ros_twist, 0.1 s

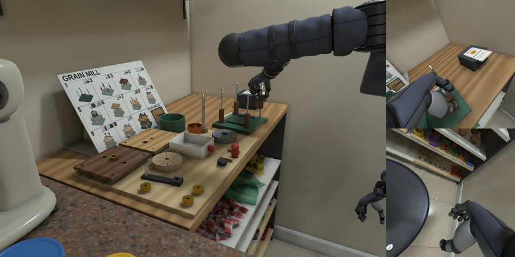R 96 -290 488, -37 0 -93, 93 0 -37, 60, tips 15 9 125, 21 84 126, 4 85 125, -12 85 122, -28 87 109. L 530 -17 1013, 4 -26 -96, -100 -1 -4, 12, tips 15 -32 124, 24 -57 125, 6 -62 125, -11 -43 56, -22 -42 51. Camera -155 956 1308, 71 -61 -35, -65 -76 -1

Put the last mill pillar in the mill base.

right_twist: {linear: {x: 0.000, y: 0.000, z: 0.000}, angular: {x: 0.00, y: 0.00, z: 0.00}}
right_gripper: {position: 0.060}
right_thumb: {thumb_x: 0.000, thumb_y: 0.000, thumb_z: 0.000}
right_index: {index_x: 0.000, index_y: 0.000, index_z: 0.000}
right_middle: {middle_x: 0.000, middle_y: 0.000, middle_z: 0.000}
right_ring: {ring_x: 0.000, ring_y: 0.000, ring_z: 0.000}
right_little: {little_x: 0.000, little_y: 0.000, little_z: 0.000}
left_twist: {linear: {x: 0.009, y: 0.003, z: -0.125}, angular: {x: -0.21, y: -0.01, z: 0.00}}
left_gripper: {position: 0.000}
left_thumb: {thumb_x: 0.000, thumb_y: 0.000, thumb_z: 0.000}
left_index: {index_x: 0.000, index_y: 0.000, index_z: 0.000}
left_middle: {middle_x: 0.000, middle_y: 0.000, middle_z: 0.000}
left_ring: {ring_x: 0.000, ring_y: 0.000, ring_z: 0.000}
left_little: {little_x: 0.000, little_y: 0.000, little_z: 0.000}
